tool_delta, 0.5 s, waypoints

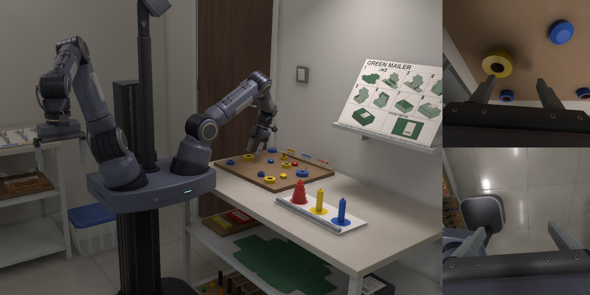R -456 427 1208, 0 100 0, -81 0 -59, 110. L 170 679 2133, -34 92 -21, 50 -1 -87, 72. Base. Camera 754, 0 30 96, 100 -1 0

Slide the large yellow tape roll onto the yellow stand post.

R500500500 L510461503500499499500 B500500500
